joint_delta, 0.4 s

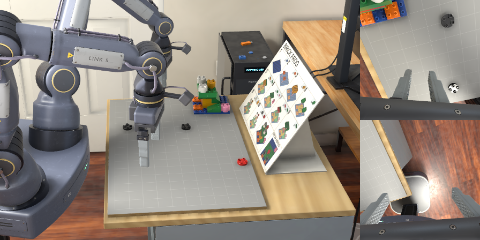R joints -21 15 -3 96 -19 76 24, 421 -161 288, 0 0 -100, 0 -100 0, 110. L joints 37 13 -7 106 -17 48 -38, 317 485 128, 1 0 -100, -8 -100 0, 29. Torso joints 466. Base. Camera 689 -1326 1031, -15 86 -49, 99 17 1

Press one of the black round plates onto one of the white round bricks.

R500500500500500499500500 L497436493731420347463500 B500500500
